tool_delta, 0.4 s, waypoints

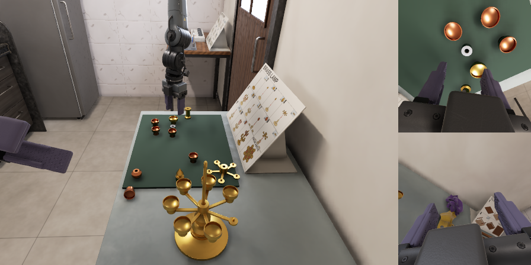R -167 167 212, 98 17 -10, 8 -79 -61, 94. L -86 491 923, 0 100 0, -77 0 64, 58. Base. Camera 597, 2 55 84, 100 -3 0

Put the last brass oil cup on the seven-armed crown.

R500500500500500500500 L460540517500500494500 B500500500
